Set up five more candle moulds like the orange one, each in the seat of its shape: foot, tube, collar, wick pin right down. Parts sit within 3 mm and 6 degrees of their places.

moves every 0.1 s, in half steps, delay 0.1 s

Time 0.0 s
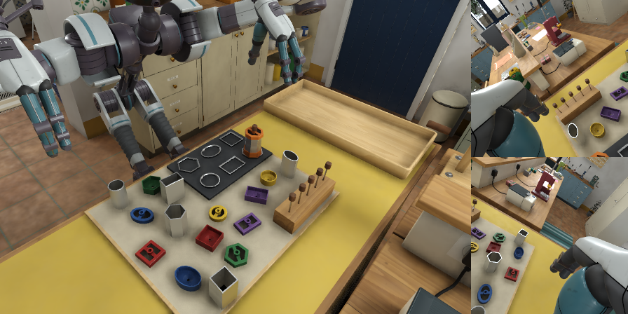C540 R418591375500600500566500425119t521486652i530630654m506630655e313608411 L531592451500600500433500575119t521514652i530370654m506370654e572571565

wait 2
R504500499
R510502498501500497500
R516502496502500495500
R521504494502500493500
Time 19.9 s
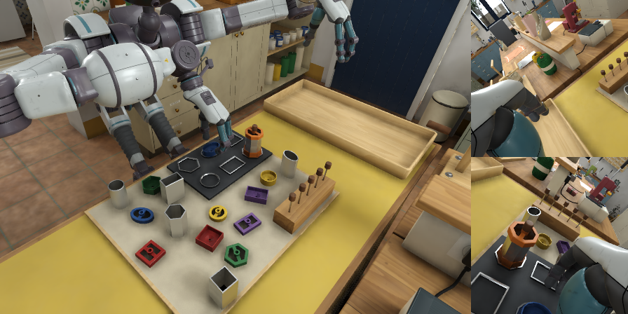C540 R496644439499600500566501424055t521520653i530595655m506595654e384590392 L575591491500600500437500577119t521514652i530370654m506370654e573589613

R546498437498538501500e552490506
R546500437498540501500e554490507
R547500439497540499500e556496506
R549500438497540499500e556500506
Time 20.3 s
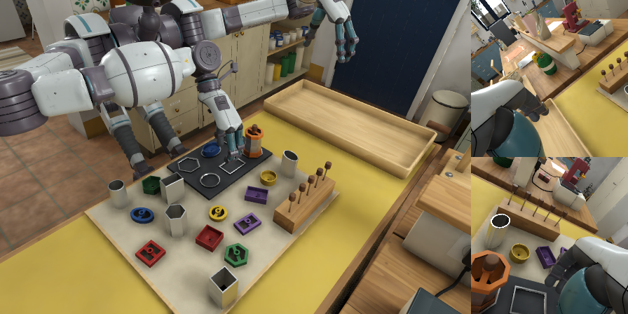C540 R505643426498600500542501409054t521521653i530595655m506595654e395589393 L576592491500600501437500577119t521514652i530370654m506370654e573589613

R548500436497540499500e555496509
R546502437497540499500e555496509
R547502439497540499500e557490514
R547504439498538501500e559472520
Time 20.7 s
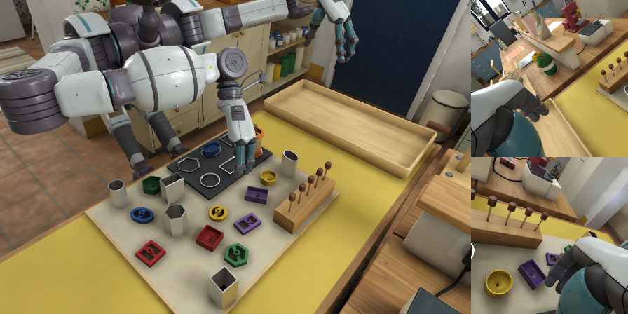C540 R515643413499600500514500401054t521521653i530595655m506595654e406588395 L576592491500600501437500577119t521514652i530370654m506370654e573589613

R548510441498538501500e558466522
R543518445497538499500e557464525
R528532463497532499500e549482520
R515534479497524499500
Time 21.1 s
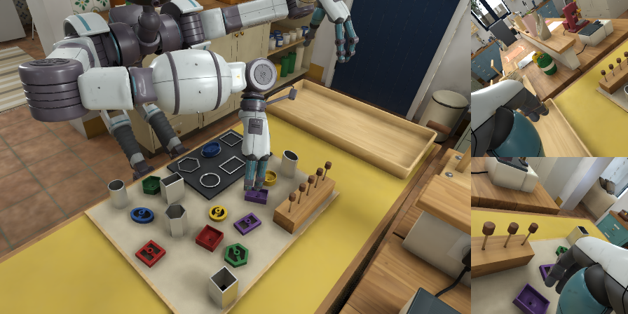C540 R524646401499600500487500401054t521521653i530595655m506595654e418582400 L576592491500600501437500577119t521514652i530370654m506370654e573589613

R505526491497514499500
hold
hold
hold
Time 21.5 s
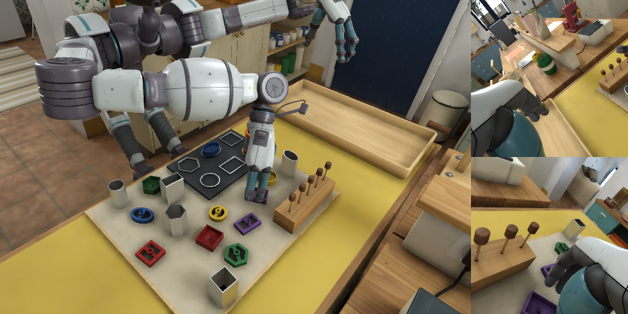C540 R525650399499600499478499402054t521521653i530595655m506595654e420584400 L576591491500600501437500577119t521514652i530370654m506370654e573589613

hold
hold
R500514500t500504500i499496500m500497500
R500528500t500506500i499494500m500496500
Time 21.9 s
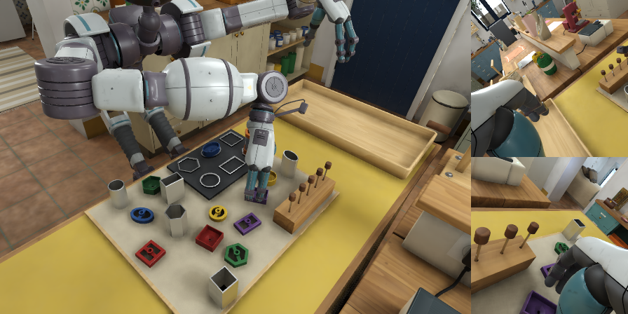C540 R525651399499600499478499402053t521521653i530595655m506595654e420584400 L576591491500600500437500577119t521514652i530370654m506370654e573589613

R500532500i500494500m500496501
R500524500t500505500i500494500m500496501
R501514502t500504500i500494500m500495500
Rt500504500i500494500m500494500
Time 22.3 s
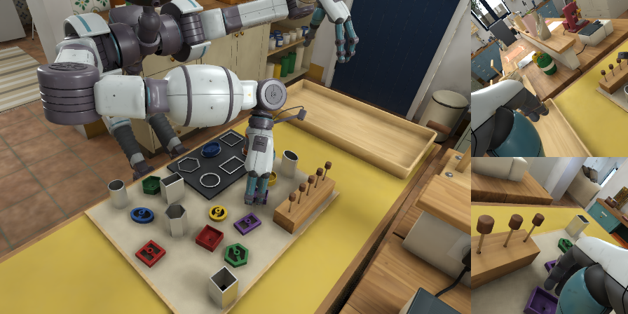C540 R525656399499600499479499402039t522528654i530586655m506589655e421587400 L576592491500600500437500577119t521514652i530370654m506370654e573589613

R500500500502500499500t500505500i500494500m500494500
Rt500500499i500499500m500494500
Rt500502499i500497499m500499499
R500498500t500508499i500494499m500499499
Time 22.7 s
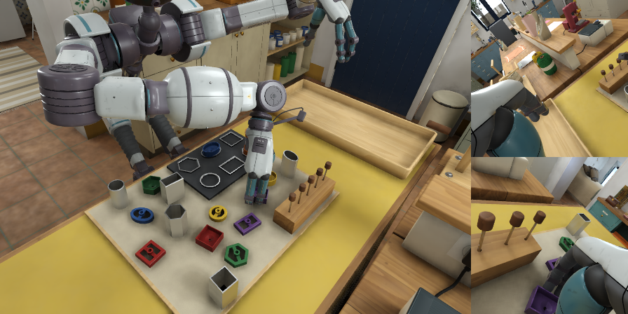C540 R525656400499600500478500402036t522528653i530584655m506584655e420587399 L576591491500600500437500577119t521514652i530370654m506370654e573589613

R498484505500496500500t501514498i500491498m500498499
R495466510500490500500t501517497i500490498m500496499e487478501
R489462517500480500500i500490497m500495498e478470500
R483468524500470500500i500489497m500494498
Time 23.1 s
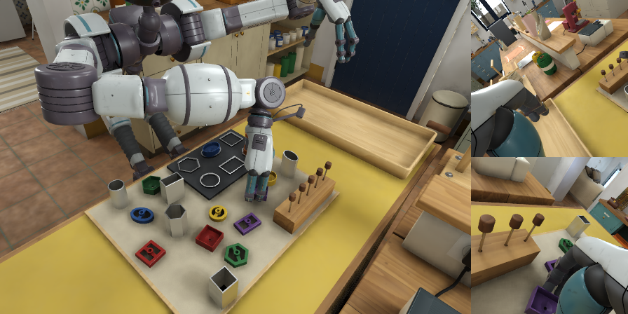C540 R525651402499600500486500401033t521530653i530583655m506584655e418584399 L576592491500600500437500577119t521514652i530370654m506370654e573589613

R481478529500466500500
R481484533500464500500
R479492534500464500500
R480494536500464500500e455496490
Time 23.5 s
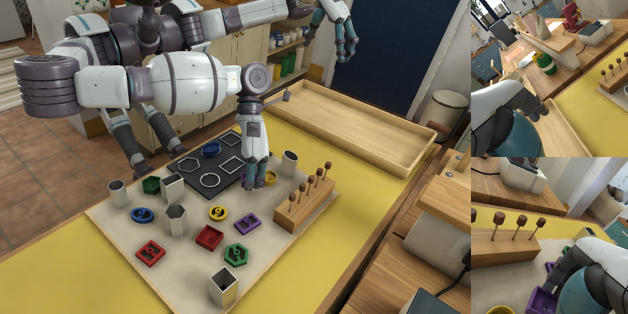C540 R521648407499600499508499400033t521530654i530582655m506584654e409582397 L576591491500600500437500577119t521514652i530370654m506370654e573589613

R478498537502466499500e458494493
R478498537502466499500 L500500500
R478502537502464499500
R479500534500464500500
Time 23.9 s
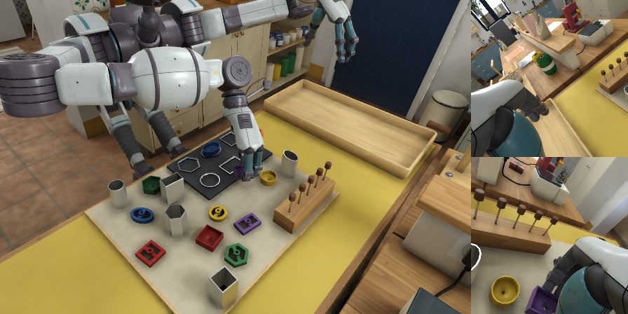C540 R516647415500600499533499406033t521530654i530582655m506584654e400582395 L576592491500600500437500577119t521514652i530370654m506370654e573589613

R479502534500466500500
R480500536503466501500e459500495
R478500537503464501500
R480500536502466499500
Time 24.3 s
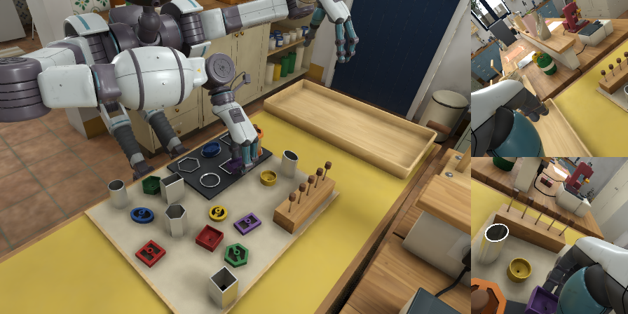C540 R512647422499600499556499417033t521530654i530582655m506584654e392582394 L576592491500600500437500577119t521514652i530370654m506370654e573589613

R482504531502470499500
R485508523502474499500
R492510512500482500500
R498510505500490500500t502516496i499489497m500495499
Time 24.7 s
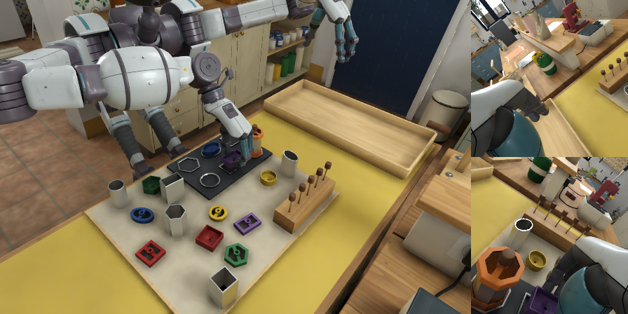C540 R508648428500600498573499432033t521530654i530582655m506584654e386585393 L576591491500600500437500577119t521514652i530370654m506370654e573589613

hold
R500502500
hold
hold
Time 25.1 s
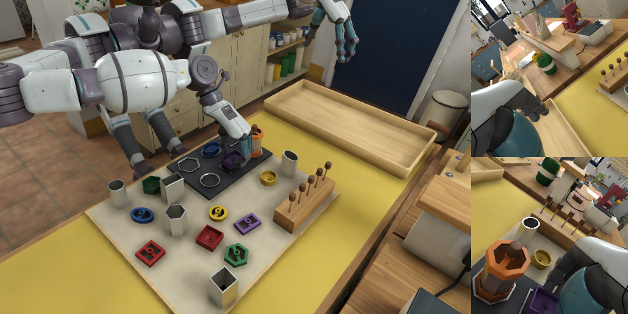C540 R508649429500600499574499433033t521530653i530582655m506584655e385586393 L576591491500600500437500577119t521514652i530370654m506370654e573589613

R499506498502502499500
R501512497502504499500
R501516497499504498500e502502499
R500514500
R500512500
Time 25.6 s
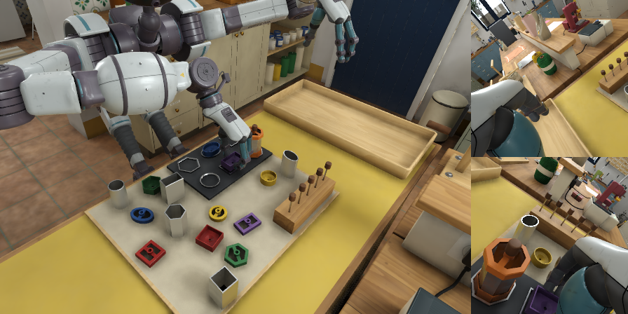C540 R509652428501600499573499431033t521530653i530582655m506584655e386586393 L576592491500600500437500577119t521514652i530370654m506370654e573589613

R500508500
R500506500
hold
hold
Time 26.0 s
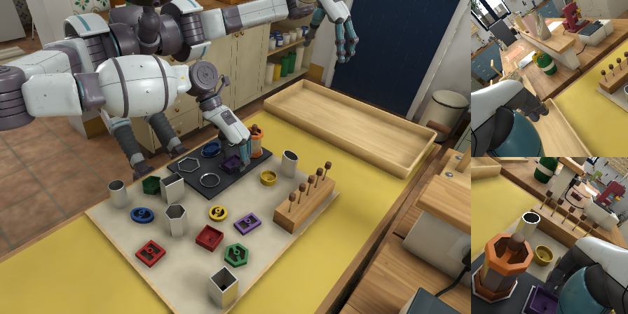C540 R508653428501600499573499431033t521530653i530582655m506584655e386587393 L576591491500600500437500577119t521514652i530370654m506370654e573589613

R500500500t502512498i500492498m500496499
Rt501504499i500497499m500499499
R499498498t500499500i500501500m500501500
hold
R500496500i500501500m500501500
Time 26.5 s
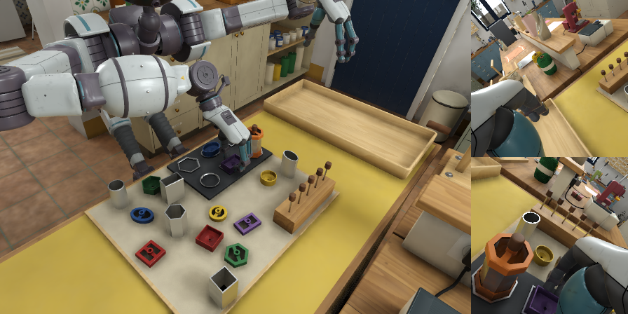C540 R508653428501600499573499431036t522528653i530584655m506585655e386587393 L576592491500600500437500577119t521514652i530370654m506370654e573589613

R500494500t500499500i500501500m500501500
R500484500t500497500i500503500m500503500
R504474499t500493500i500508500m500507500
R524460491t500492500i500510500m500509500
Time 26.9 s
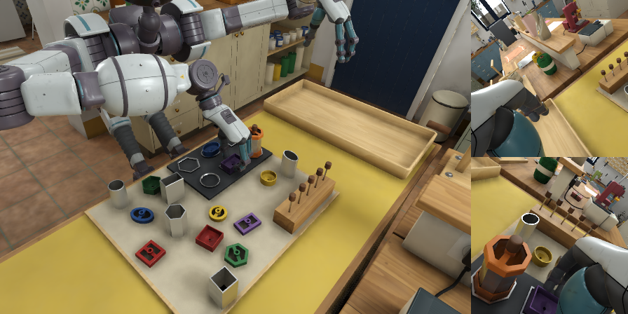C540 R509650428501600499573498431043t521525653i530588655m506588655e385586393 L576592491500600500437500577119t521514652i530370654m506370654e573589613

R548454481501502502500t500491500i500511500m500510500e535472508
R570466470i500508500m500508500e556476510
R583488465e561490508
R587508464500502500500t500499500e569508507
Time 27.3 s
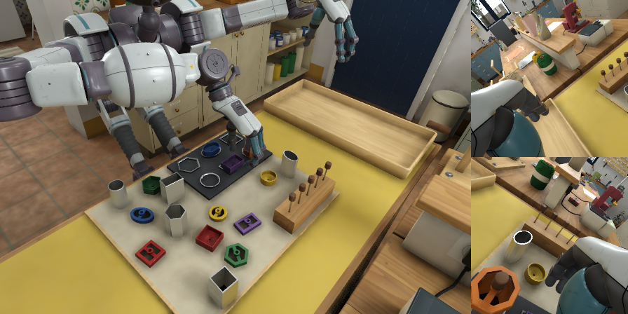C540 R522643423500600499572500431062t521516653i530599655m506599655e395582395 L576592491500600500437500577119t521514652i530370654m506370654e573589613

R581518466e568514508
R559530475e550514506
R531538486499502498500
R510528494
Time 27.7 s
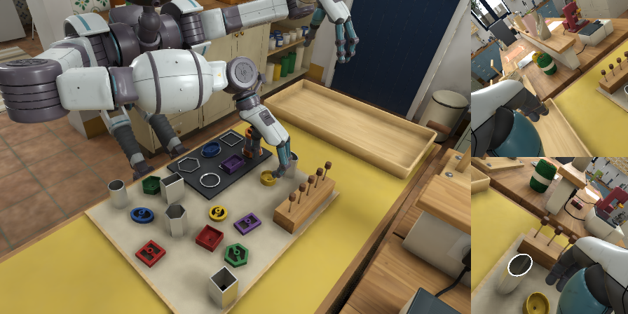C540 R534648417499600500571500430063t521516653i530600655m506600655e406585396 L576592491500600501437499577119t521514652i530370654m506370654e573589613

hold
hold
hold
R501514502t500502500i500498500m500498500
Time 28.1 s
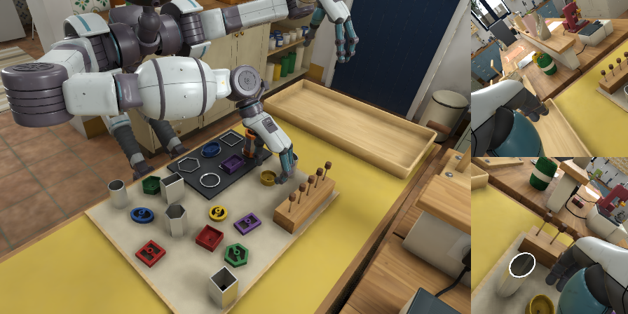C540 R534650417500600499571500429063t521516653i530600655m506600655e406586396 L576591491500600500437500577119t521514652i530370654m506370654e573589613

R501528502498500501500t500506500i500495500m500494500
R500532500
R500524500t500505500i500494500m500494500
R500514500t500504500i500494500m500494500
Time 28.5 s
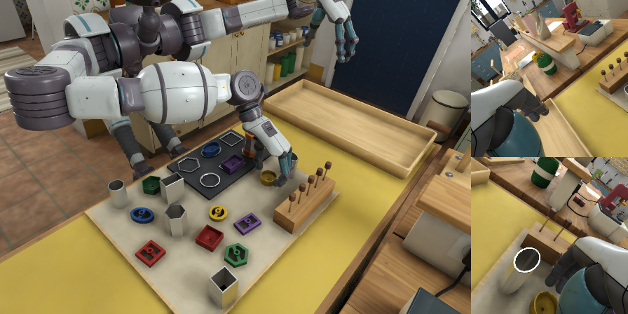C540 R535655417500600499571499429053t521521653i530595655m506594655e407589395 L576592491500600500437500577119t521514652i530370654m506370654e573589613

Rt500504500i500494500m500494500
Rt500504500i500493500m500494500
Rt500504500i500493500m500494500
Rt500499500i500498500m500494500
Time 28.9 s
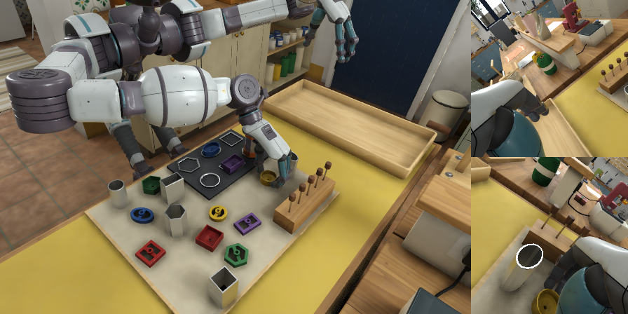C540 R535656417500600499571499429042t521524654i530587655m506587655e407589395 L576591491500600500437500577119t521514652i530370654m506370654e573589613

R497496499t500504499i500497499m500499499
R493476498500496500500t501511498i500494498m500499498
R480454497500492500500t501517497i500491498m500498498e470474499
R450446494500484500500i500491498m500496499
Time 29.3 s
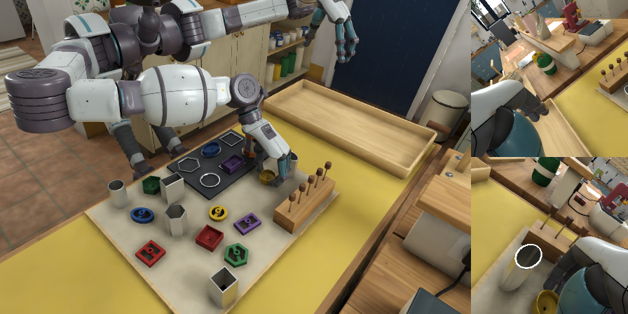C540 R534653417500600499572499431041t522525653i530586655m506586654e404587395 L576592491500600500437500577119t521514652i530370654m506370654e573589613

R419454491500476500500i500490498m500495499
R401472487502472499500e376506486
R393490484503470501500e370512491
R393500484503470501500e368516498
